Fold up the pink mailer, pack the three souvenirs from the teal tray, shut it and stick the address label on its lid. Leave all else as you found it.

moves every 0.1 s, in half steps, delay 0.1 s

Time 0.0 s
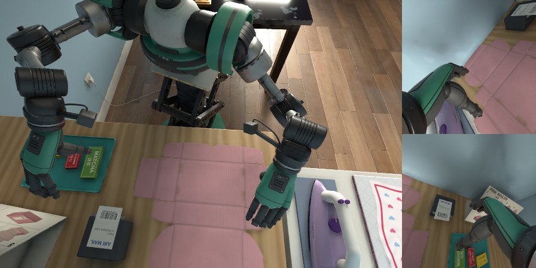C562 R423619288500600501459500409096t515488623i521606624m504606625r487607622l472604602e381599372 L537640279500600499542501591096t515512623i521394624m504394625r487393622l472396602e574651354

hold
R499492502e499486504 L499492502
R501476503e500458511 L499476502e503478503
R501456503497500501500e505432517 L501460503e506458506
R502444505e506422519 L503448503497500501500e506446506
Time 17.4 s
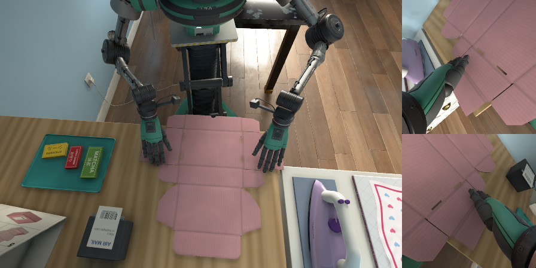C562 R458685348497596526510527404029t556604574i527644596m504653602r482645597l461621588e408648426 L561683341507596526522473594030t555396575i527356597m504347602r483355598l460379588e610623422

R499504555506498500500m502493507 L500504558m502505506
R500504536m501494507 L499504538
hold
hold
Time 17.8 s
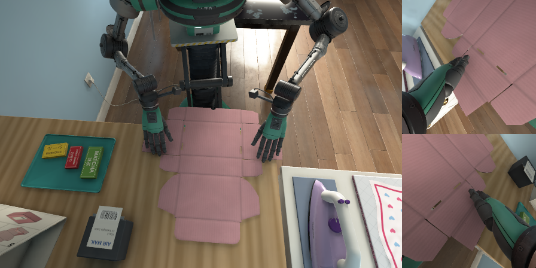C562 R458685355497596527511527404029t556604574i527644596m504653602r482645597l461621588e406647432 L561683348507596526522473594030t555396575i527356597m504346602r483355598l460379588e613622427

L499504502504500499500
Rm501495506
R501506504m501495505 Lm502506506
R499506504m501496505 L501504503m502506505
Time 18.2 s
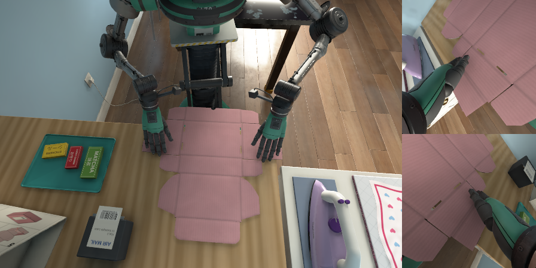C562 R458685355497596527511527404029t556604574i527644596m504653603r482645597l461621588e406647432 L561683348507596526522473594030t555396575i527356597m504347603r483355598l460379588e613622427

R489502496m501494506 L510502495m502505505
R481496489m501494505 L517496489m502504504
R483474489m499493506 L515474488m500504504
R488458491504498499500m498497502 L508456495504502501500m498502502
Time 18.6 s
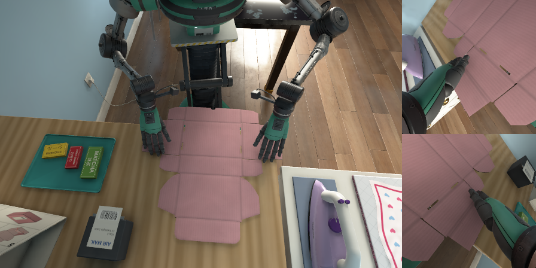C562 R455683354497596528511528405027t556604574i527644596m506648607r482645597l461621588e405647430 L563681346507596528522472593028t555396575i527356597m507351606r483355598l460379587e614621426

R485468476495490496500m499503497 L492466516499514504500m498498498
R480494461488480491500m499505495 L478490539494528506500m498496496l500500499
R476508453484474490500m499505496l500499500 L471504551491534507500m499496496
R475512451483472489500m499503497 L469506550490534509500l500500499
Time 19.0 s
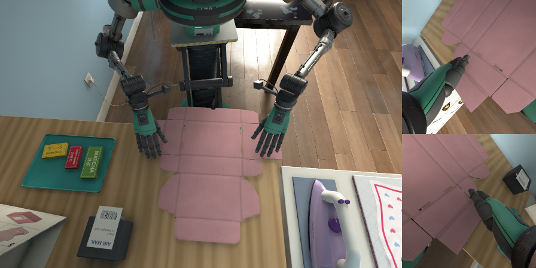C562 R452679347498597523522523405028t556604574i527644596m505651604r482645597l461621588e403645429 L560677351507597524536475590029t555396575i527356597m505348604r483355598l461380588e616619429

R475514451483472488500 L469508550492534510500l499497496
R475512451483474488500l499504495 L470508549492534510500
R475512451483474489500 L470508549490534509500
R475512451483474489500 L472508549490534509500
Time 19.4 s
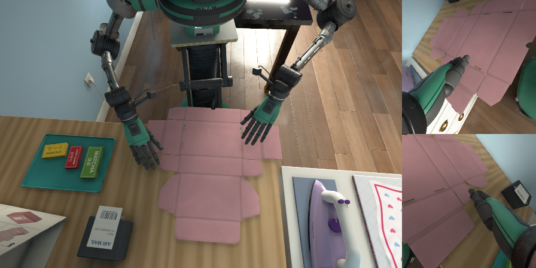C562 R447682336503599511543508410029t556604574i527644596m504653602r482645597l461619590e399642428 L554679361506599515559484579030t555396575i527356597m505347602r483355598l460380589e620616436

R475512451483474489500 L472508549492534510500
R475512451483474488500 L472508549492534510500
R475514451483472488500 L470508549490534509500
R477514451483472489500 L472508549491532507500l500498497
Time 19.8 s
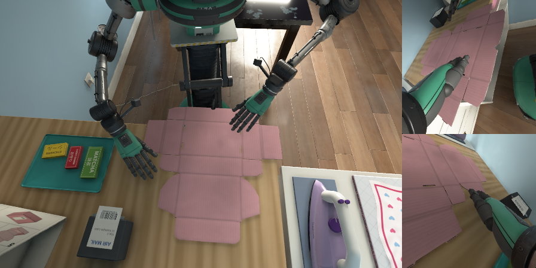C562 R442685325511599500560494420029t556604574i527644596m504653602r482645597l461620588e399641424 L547680372502600507578494562030t555396575i527356597m505347602r483355598l460379588e622613442

R477514451483474489500 L472508549493532508500
R475514451483474489500 L472508547492534510500
R475514451483472489500 L478518539493528508500
R477514451483472489500 L483530528496520505500
